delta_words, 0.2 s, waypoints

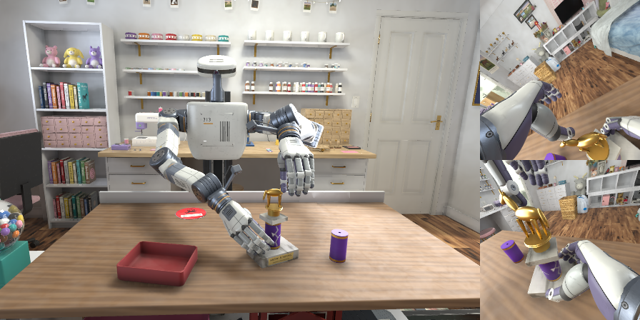R 75 381 767, 74 67 10, 16 -4 -99, 74, tips 15 2 125, 21 91 126, 4 92 125, -12 92 122, -28 94 107. L 127 221 707, 0 97 -24, -9 24 97, 71, tips 18 -4 124, 21 -90 126, 4 -90 126, -13 -91 121, -27 -91 108. Base. Camera 439, 0 21 98, 100 -2 0

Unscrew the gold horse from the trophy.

R left 1 down 12 away 1 tipaway 2t500500500i500501500m500499500r494505500l500500500 L left 20 up 1 away 6 tipaway 8 cw 1 open 1t497500500i500500500m500500500r500500500l500498500 B500501500
